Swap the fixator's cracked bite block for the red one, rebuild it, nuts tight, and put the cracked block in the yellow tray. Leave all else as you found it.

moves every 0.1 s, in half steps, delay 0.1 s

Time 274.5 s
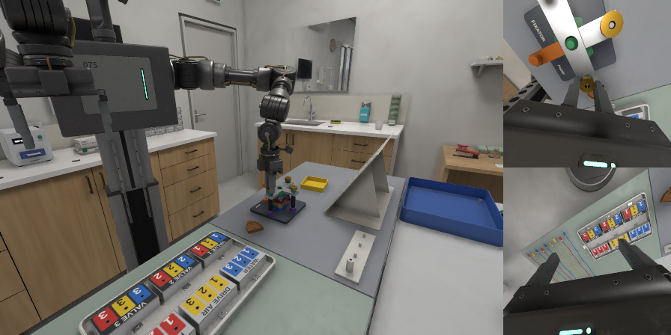C519 R414524351500600500581500559110e359420350 L515592434500600500510500401025e532496486

L502500498500618500500
L502500498500616500500
L502500498500616500500e501490496
L502500498500618500500
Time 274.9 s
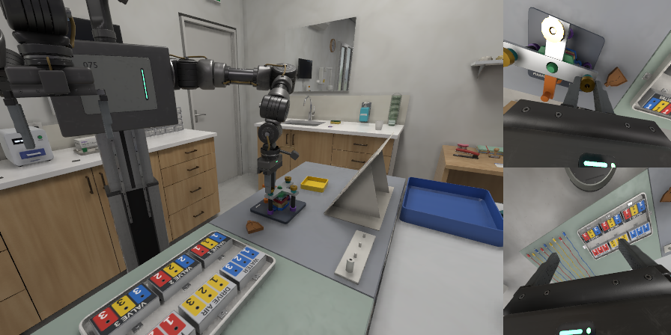C519 R414524351500600500580500559110e359420351 L515592434500600500433500426025e532494485

L502500498500618500500
L502500498500618500500e500490492
L500500498500618500500
L500500498500618500500
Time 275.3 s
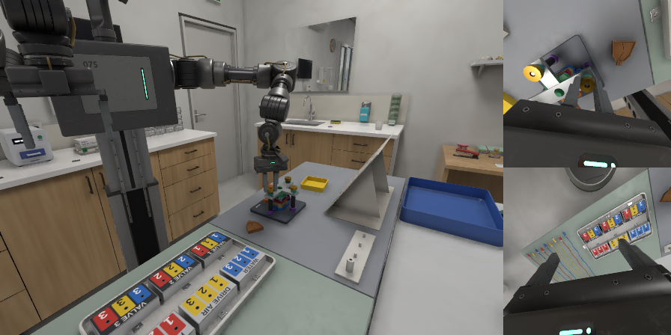C519 R414524351500600500580500559110e359420350 L515592434500600501400500502025e532492483

L500500498500618500500e500490492
L500500498500618500500
L500500498500618500500
L500500498500618502500e500486492
